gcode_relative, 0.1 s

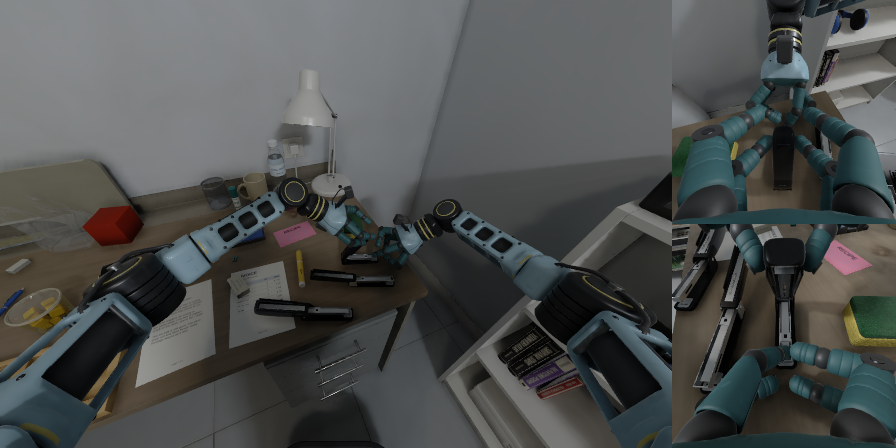R 575 -119 30, -5 79 -61, 100 7 0, 0, tips 1 1 132, 19 13 105, -19 13 106, -19 -12 106. L 573 -76 120, 6 -81 -58, -100 -7 0, 40, tips 19 28 131, 19 -28 131, -19 -19 133, -19 19 133. Base. Head 0 42. Camera 138 -1 543, 74 0 -67, 0 -100 0

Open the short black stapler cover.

T1 G91 G1 X0.0 Y0.0 Z0.0 A0.0 B0.0 C0.0 S0.1
T1 M100 (thumb) -0.2 -1.1 -0.6
T2 G91 G1 X-0.5 Y12.3 Z2.4 A1.7 B0.1 C0.1 S40.0
